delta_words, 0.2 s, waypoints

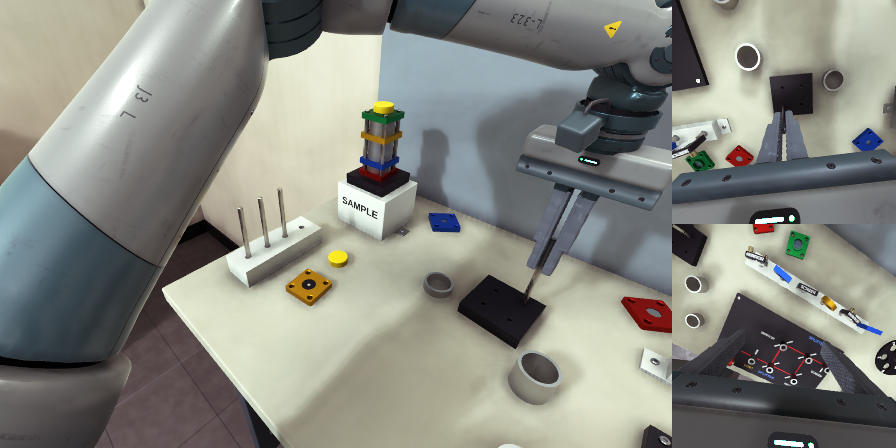R 464 158 53, 0 100 0, 92 0 -39, 128. L 277 290 330, 0 100 0, -71 0 71, 7. Base. Head 23 35. Camera 397, 0 57 82, 100 0 0

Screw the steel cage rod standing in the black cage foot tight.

R right 0 tipaway 0 L left 1 down 2 away 1 cw 34 close 7 B500500500
